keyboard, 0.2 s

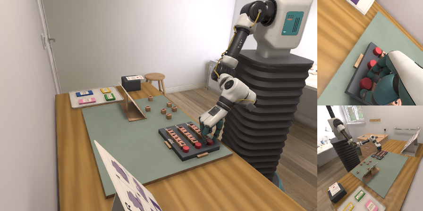R 211 481 680, 0 100 0, -91 0 -42, 16, tips 15 24 125, 15 67 125, 6 44 65, -10 41 58, -22 41 52. Base. Camera 534, 1 44 90, 100 -2 0

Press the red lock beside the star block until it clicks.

> a1 r12 z2 middle 0 -1 5 ring 0 -1 2 little 1 -2 2
